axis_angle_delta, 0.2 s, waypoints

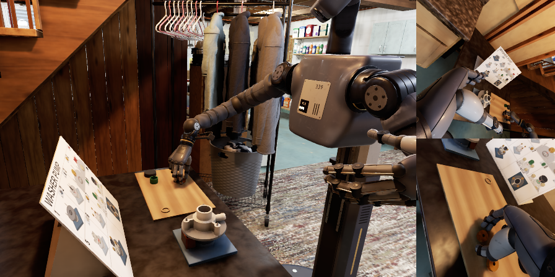R 480 -275 798, 0 0 -100, 66 75 0, 38, tips 15 20 125, 23 73 126, 6 74 125, -10 40 66, -22 39 60. L 353 407 1144, 22 -97 -11, -88 -25 41, 96, tips 15 12 123, 21 -106 124, 4 -106 125, -13 -107 122, -28 -104 102. Base. Camera 696 717 1281, -29 -91 -29, -95 30 3

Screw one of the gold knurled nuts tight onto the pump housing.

right position: 0.0 0.0 -0.3; rotation: -0.37 -0.91 0.17 0.1; gripper: 3.9; index: 0.0 0.0 0.0; middle: 0.0 -0.1 0.0; ring: 0.0 0.0 0.0; little: 0.0 0.0 0.0
left position: 0.0 0.0 0.0; rotation: -0.14 -0.99 -0.03 0.1; thumb: 0.0 0.0 0.0
base: 0.0 0.0 0.0
